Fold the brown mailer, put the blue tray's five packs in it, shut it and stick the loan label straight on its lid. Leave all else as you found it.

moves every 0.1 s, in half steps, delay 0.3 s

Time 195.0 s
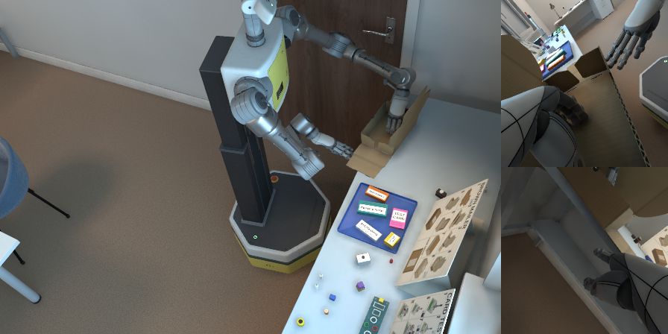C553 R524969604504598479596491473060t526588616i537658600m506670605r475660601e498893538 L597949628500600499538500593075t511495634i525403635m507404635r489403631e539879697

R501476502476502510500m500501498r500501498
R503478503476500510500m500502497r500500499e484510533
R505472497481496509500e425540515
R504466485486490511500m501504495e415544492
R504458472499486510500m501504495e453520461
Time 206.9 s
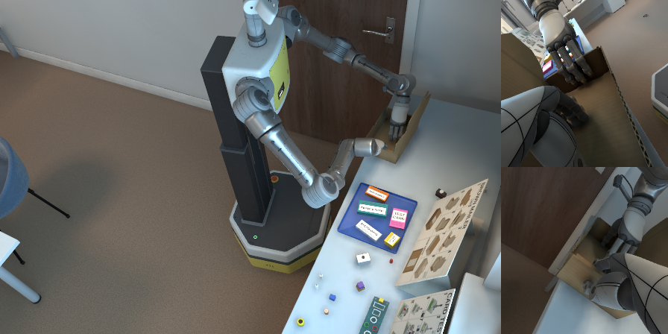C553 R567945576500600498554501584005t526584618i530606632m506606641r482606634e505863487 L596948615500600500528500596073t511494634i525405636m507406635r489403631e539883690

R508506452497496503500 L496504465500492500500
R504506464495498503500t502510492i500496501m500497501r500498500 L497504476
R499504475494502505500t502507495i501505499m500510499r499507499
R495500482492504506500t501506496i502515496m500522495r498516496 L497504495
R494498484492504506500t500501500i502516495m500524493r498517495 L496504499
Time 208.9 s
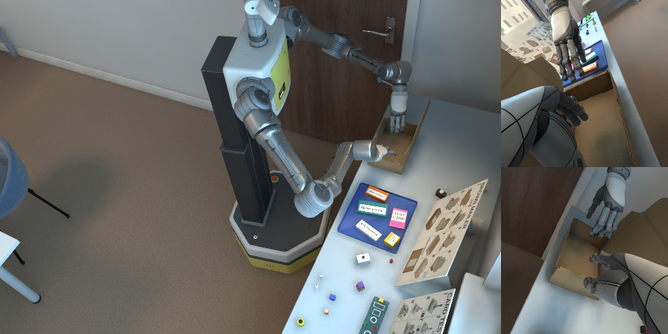C553 R563925554496600496570506571046t526588616i535645613m506656620r477647615e495850470 L593926615501600500510500600075t511495634i525404636m507403635r489403631e535881700

R502502501 L490480593502470501500
L489484574502476501500
L491492537
L495498509
hold
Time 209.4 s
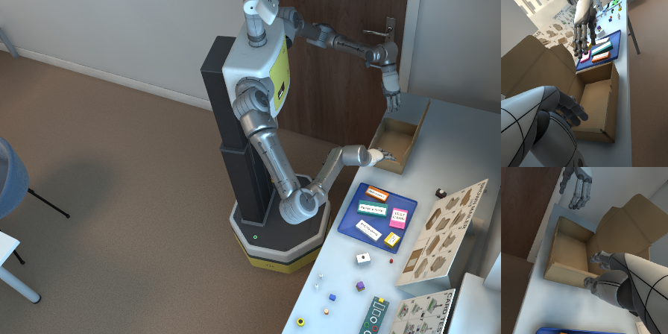C553 R559923549499600499579501562047t526588616i535646613m506657620r477647615e485853467 L590920639500600500483500598075t511495634i525404636m507403635r489403631e520878717

hold
Rt499497502i500499502m500499500
Rt495479512i497491508m500493504r501498502
Rt489445521i493480515m500480511r504490507
Rt486426517i491472517m500471513r508479512
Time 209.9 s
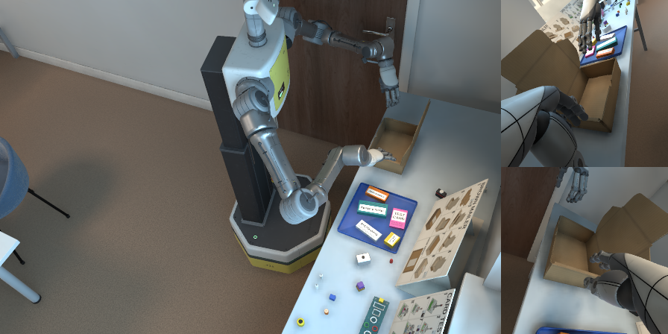C553 R559923549499600499578501562047t526588616i535646613m506657620r477647615e485853467 L589919644500600500478500597075t511495634i525404636m507403635r489403631e517877721

Rt488427504i494481511m500466509r509477512
Rt493453496i497486506m500477504r507481508
Rt497476495r504486504 L498498499
hold
hold
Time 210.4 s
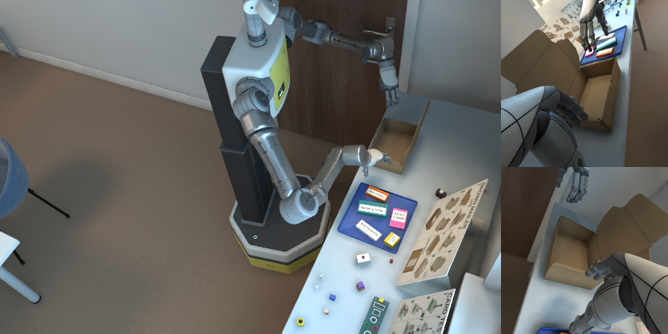C553 R559923549499600499578501562091t512514638i526619632m506624634r485627627e485853467 L589919644500600500478500598075t511495634i525404636m507403635r489403631e517877721

R493506475499486498500t501506501i500493501m500496500r500496501
R487514452497472495500t501510501i500490501m500493500r500493500
R484518439497466495500t502511501i500488501m500490501r500490500
R483518439499466496500t502510500i500494500m500490500r500490500e508428473
R484518439497466497500t501504500i500495500m500490500r500494500
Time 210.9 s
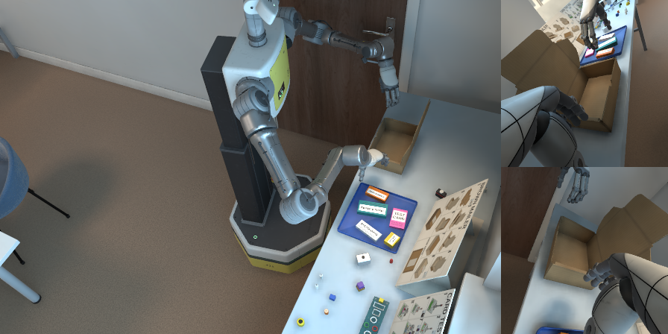C553 R559924548500600499576501565103t509492633i525610635m506612635r489612631e485852466 L589919644500600500478500598075t511495634i525404636m507403635r489403631e517877721

R484518441497466497500t501504500i500496500m500496500r500494500
R486518442497466497500t500501500i499500500m501500500
R483518443497466495500t500506500i499498500m501500500r500497500
R485516446497468497500t500500499i500499500m500498500
R485516450499470498500t500501500m500499500
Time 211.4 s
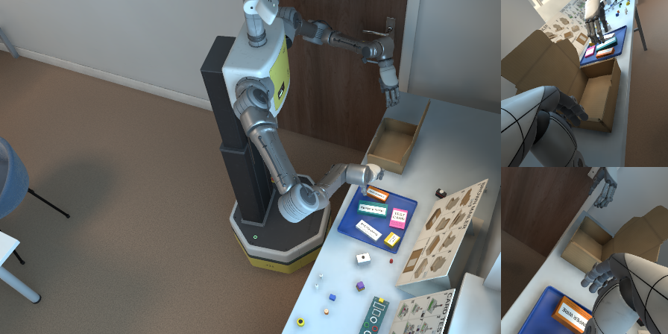C553 R555930531506600497550500586075t511506634i525597636m506598635r489598631e488830459 L589919644500600500478500598075t511495634i525404636m507403635r489403631e517877720

R493508460498480499500t500498500i500499500m500498500
R498500477e550454527 Le503502497
R495500496498498501500e512492508
hold
hold
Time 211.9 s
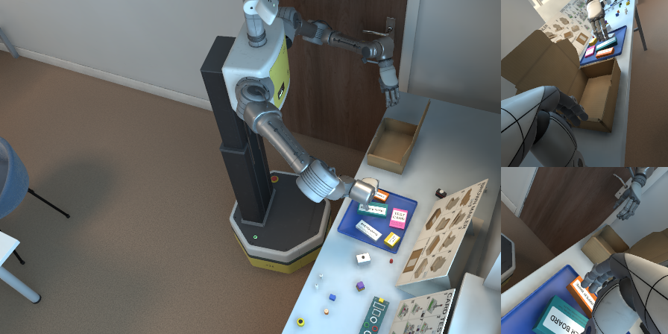C553 R553933519511599498529499596073t511507634i525596636m507597635r489596631e504810465 L589919644500600501478499598075t511495634i525404636m507403635r489403631e517877721

R500538500
R502572501500498500500
R500570500
R500540500
R496526501498500499500
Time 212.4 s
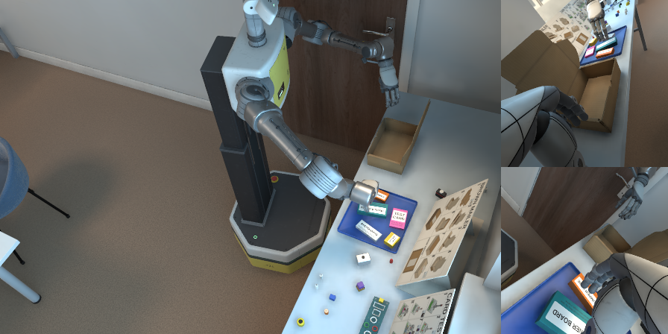C553 R553936518510599497528500596073t511507634i525595635m507596635r489596631e506812465 L589919644500600500478500598075t511495634i525404636m507403635r489403631e516877720

R496522501
R496514501
hold
Rt501503500i501496500m500496500r500496500
Rt501507500i501493500m500493500r500493500
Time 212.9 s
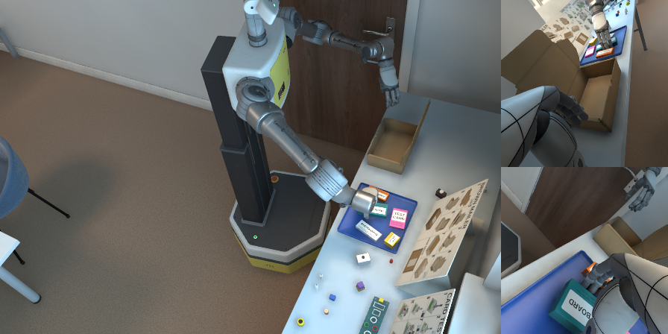C553 R553948518510599497527501596072t511507634i525595635m507595635r489596631e509821469 L589919644500600500478500598075t511495634i525404636m507403635r489403631e516877720

Rt502510500i500490500m500490500r500490500
Rt502510500i500488500m500494500r500494500
Rt500503500i500495500m499500500r500496500
Rt500507499i500495500m500499499r500497500
Rt500512499i500494500m500496499r500498500
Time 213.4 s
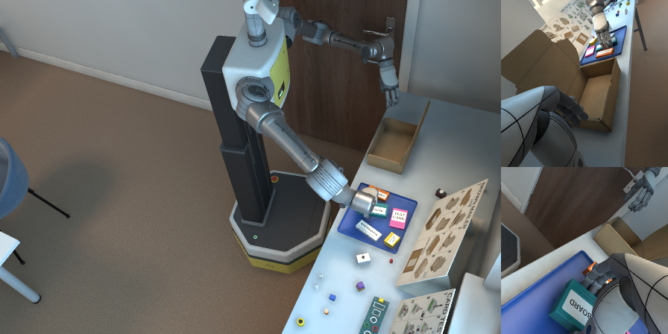C553 R553948519510599497527500596059t513515634i525592635m507587635r489587631e510821469 L589919644500600500478500598075t511495634i525404636m507403635r489403631e516877720

Rt500512499i500492500m500496499
R497494497t500513498i500489499m500494499r500497500
R497476497t500512498m500493499
R498454499t500513498
R498440499t501514498i499492500
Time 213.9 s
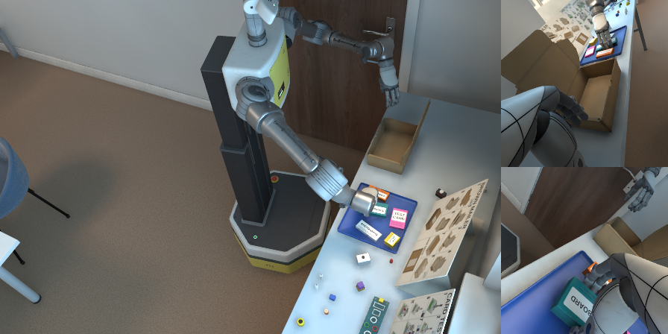C553 R553948519510599497527500596055t513518634i525589635m506588635r489587631e509821469 L589919644500600500478500598075t511495634i525404636m507403635r489403631e516877720

R498436501t501515498i499493500
R497436503t501515498
R497450503t501515498
R498474501t501515498
Rt501515498
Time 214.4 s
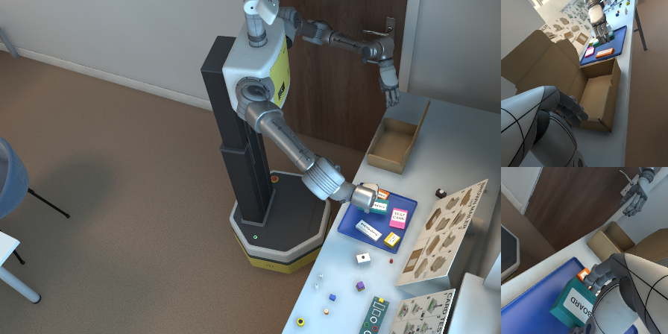C553 R553937518510599496527501596054t513517634i525587635m507586635r489586631e506813466 L589919644500600500478500598075t511495634i525404636m507403635r489403631e516877720

R498500501t501515498
Rt501515498
R501498525t501515498
R504492564500504500500t501515498
R507486592500506500500t501515498
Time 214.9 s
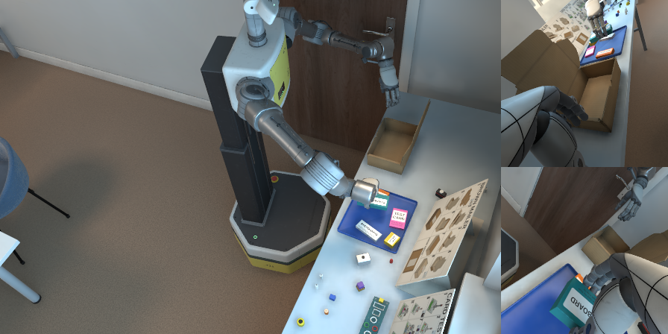C553 R553931518510599496527501596054t513517634i525587635m507586635r489586631e506807465 L589919644500600500478500598075t511495634i525404636m507403635r489403631e516877720

R510482601500508500500t501515498
R515484604501508498500t501515498
R519486606501508496500t501515498
R521488606501506496500t501515498
R525490605501506498500t501515498
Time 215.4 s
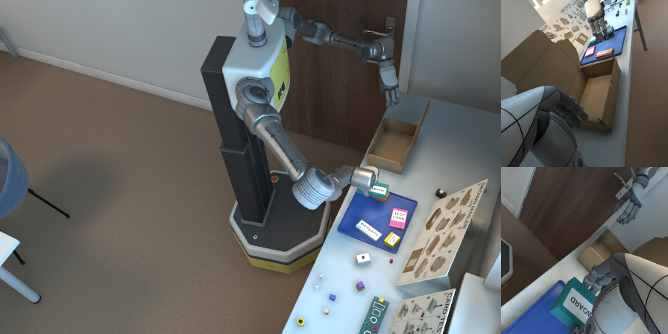C553 R555929534509600496531502595054t513517634i525587635m507586635r489586631e498823462 L589919644500600500478500598075t511495634i525404636m507403635r489403631e516877720

R532492603501506498500t501515498
R540494599501508498500t501515498
R545498596501508498500t501515498
R549500596501506498500t501515498
R552500592501506498500t501515498
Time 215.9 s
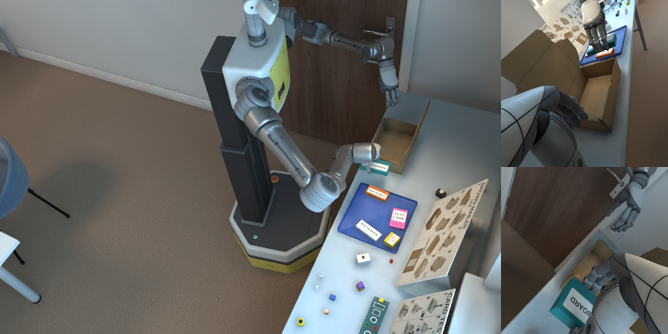C553 R562927561509599495537502593054t513517634i525587635m507586635r489586631e505841472 L589919644500600500478500598075t511495634i525404636m507403635r489403631e517877720

R555500591501506498500t501515498m500495500
R555500591501508498500t501515498
R555500591501508498500t501515498
R557506581t501515498
R565516563t501515498
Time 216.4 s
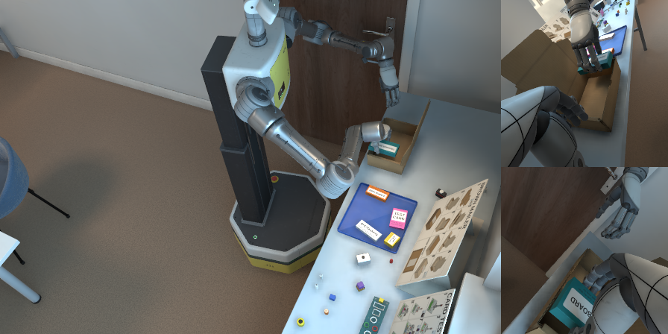C553 R575927585508600494542502591054t513517634i525587635m507586635r489586631e519852491 L589919644500600500478500598075t511495634i525404636m507403635r489403631e516877720

R558532538t501515498
R533552516t501515498
R508568500t501515498e493532531
R497572497t501515498e487538530
R497560497t501515498e488532526
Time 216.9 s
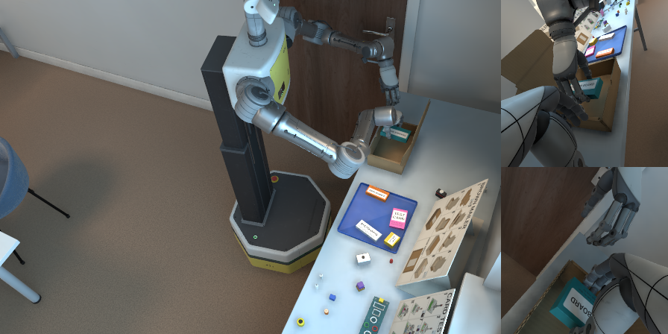C553 R591932604508600494546502589054t513517634i525587635m507586636r489586631e530856515 L589919644500600500478500598075t511495634i525404636m507403635r489403631e516877720

R497540497t501515498e491520518
R499522498t501515498e497510512
R496512499t501515498e498506508
R496510499t500508499i500496499m500497499r500498500e498506508
R497506497t500501500i500499500m500499500r500499500e498504506
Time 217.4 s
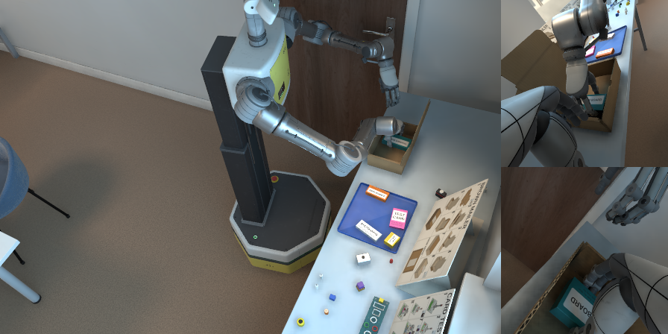C553 R592947604508599494546501589054t513517634i525587635m507586636r489586631e527862520 L589919644500600500478500598075t511495634i525404636m507403635r489403631e516877720

Rt500499500i500501500m500501500r500501500e501502504
Rr500502500
Ri500502500m500502500r500502500
Rt500499500i500503501m500502500r500502500
Rt499496500i500507501m500505500r500505500
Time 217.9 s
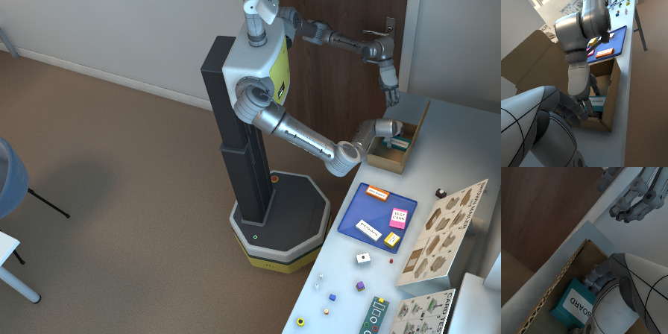C553 R592948604509599495546500589056t513514634i525587635m507586636r489586631e527864520 L589919644500600500478500598075t511495634i525404636m507403635r489403631e517877720

Rt499495500i500509501r500505500
Ri501510500
Rt500499500i501511500
Ri501511500
hold
Ri501508500
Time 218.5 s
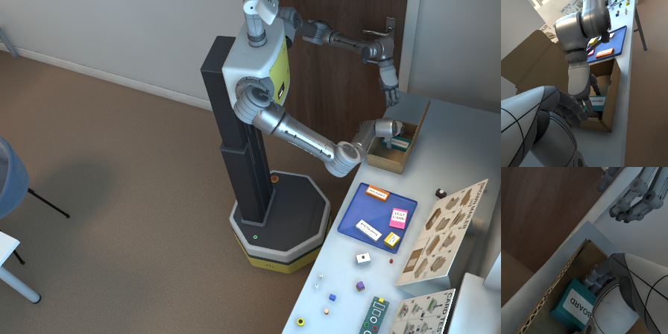C553 R592948604509599495546500589065t512509634i525589635m507592636r489592631e527863520 L589919644500600500478500598075t511495634i525404636m507403635r489403631e517877720

hold
hold
R496460499498504499500t501503500i500499500m500497500r500497500
R497414497498508499500t501505500i500494500m500495500r500495500
R491390487498508499500t501505500i500489500m500495500r500495500e514452452
R477398470498508501500t501504500i500496500m500496500r500496500
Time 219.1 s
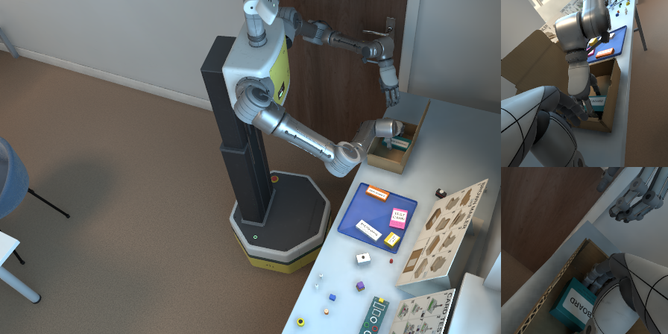C553 R592948604509599495546500589068t512510634i525596636m507592636r489592631e527864520 L589919644500600500478500598075t511495634i525404636m507403635r489403631e517877720

R459432442499508502500t500505500 L497496497500500500500
R442468421499508502500t500499500i500499500
R432490405500508500500t500501500m500499500
R430494405500508500500t500506499i499495499m500497499
R432496405499506502500t500501500i500498500m500500499
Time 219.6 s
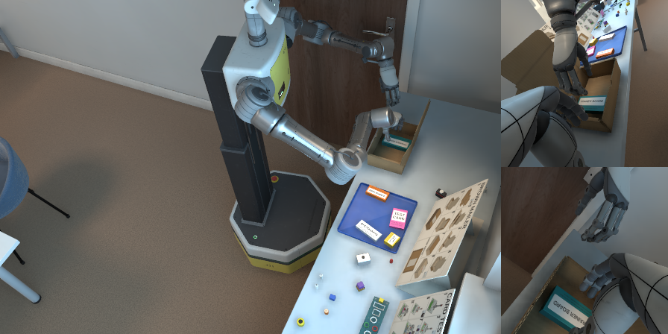C553 R585926594509599494553500585054t513517634i525589636m507586636r489586631e523856501 L589919644500600500478500598075t511495634i525404636m507403635r489403631e517877720

R432496405499506502500i500499500m500501500
R432496405499508502500e427478420
R432496403499508502500
R440500399499508502500t500499500
R450504394499508502500
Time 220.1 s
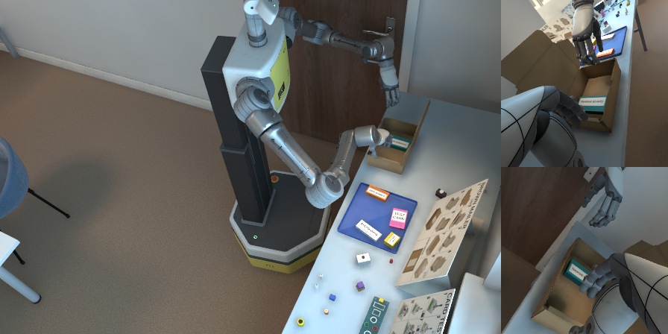C553 R570925573509599494558500582052t513518634i525585635m507585635r489586631e508856483 L589919644500600500478500598075t511495634i525404636m507403635r489403631e517877720

R463510391499508502500
R476514389499508502500
R483514389498506499500
R483514389498508499500
R483514389500508500500
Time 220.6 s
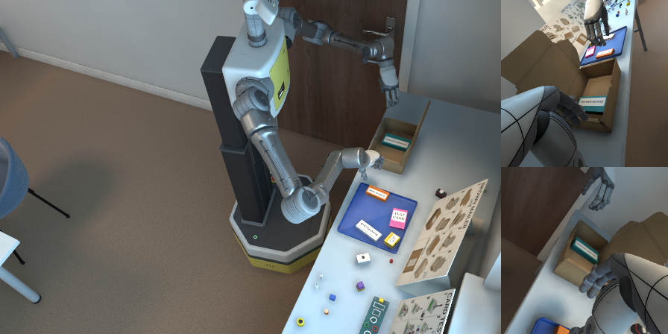C553 R557927543508599493564500577053t513517634i525585635m507586635r489586631e484847463 L589919644500600500478500598075t511495634i525404636m507403635r489403631e517877720

R483514389500508500500
R483516389499508502500
R483516389499508502500 L498500501
R484514389500508500500
R483512395500508500500
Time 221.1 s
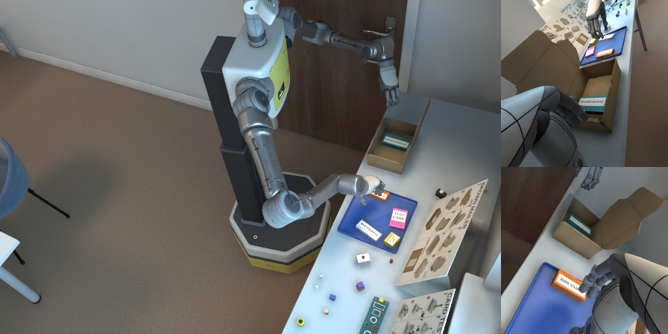C553 R553931514507599492569501572053t513517634i525585635m507586635r489586631e471836455 L589919644500600500478500598075t511495634i525404636m507403635r489403631e517877720

R489506432
hold
hold
L499498502
R497498503498500499500
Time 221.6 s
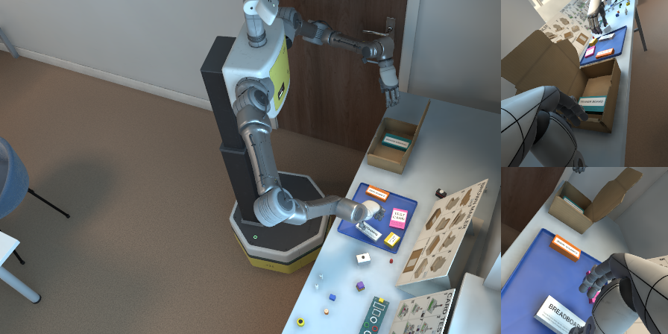C553 R550933494507600493572500569053t513517634i525585635m507586635r489586631e467827452 L589919644500600500478500598075t511495634i525404636m507403635r489403631e517877720

R498500501
R498520501
R498556499
R496570499
R496554501
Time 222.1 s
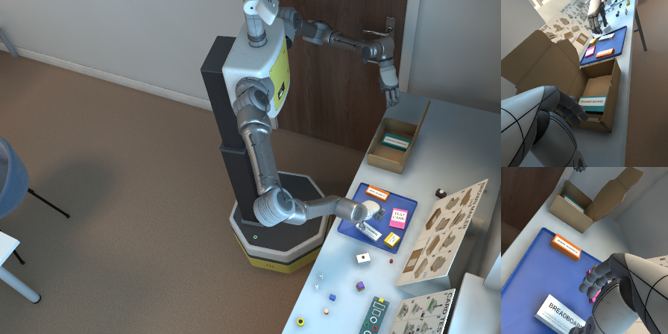C553 R550935494507599492572501569053t513517634i525585635m507586635r489586631e467829453 L589919644500600500478500598075t511495634i525404636m507403635r489403631e517877720

R498532501
R498524501
R498518501
R498508501
hold
